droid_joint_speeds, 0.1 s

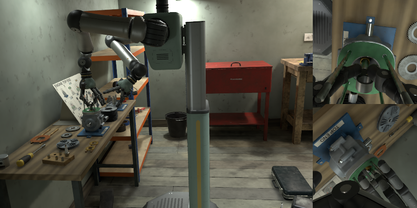R joints 86 13 -143 140 31 -89 58, 359 9 189, 67 32 -67, 22 78 59, 126, tips 0 -69 145, 23 -40 42, 0 102 130, -23 -40 39. L joints 104 3 -122 93 -65 15 0, 487 23 177, -5 11 -99, 100 4 -5, 5, tips 0 12 144, 23 -78 145, 0 -11 146, -23 -77 145. Torso joints 819. Base. Camera -113 1534 596, 14 -95 -27, -99 -13 -5

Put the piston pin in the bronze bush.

[0.00, 0.00, 0.00, 0.00, 0.00, 0.00, 0.00, 0.00, 0.000, 0.000, 0.000, 0.000, 0.000, 0.000, 0.000, 0.000, 0.000, 0.000, 0.000, 0.000, 0.02, -0.09, -0.06, -0.07, 0.00, 0.02, -0.22, 1.00, 0.000, 0.000, 0.000, 0.000, 0.000, 0.000, 0.000, 0.000, 0.000, 0.000, 0.000, 0.000, 0.000, 0.000, 0.000, 0.00]
